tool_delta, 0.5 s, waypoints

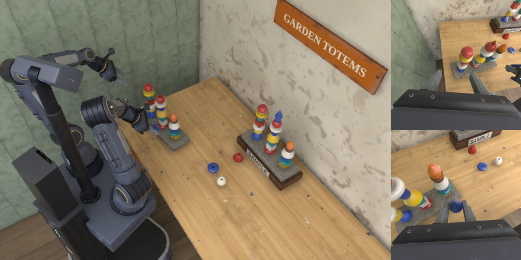R -186 1262 1072, 61 78 12, 20 0 -98, 31. L -344 1146 1295, 62 76 20, 31 0 -95, 68. Base. Camera 1428, 0 76 65, 100 0 0

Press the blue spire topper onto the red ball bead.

R577425429527500468469 L490488499510498488500
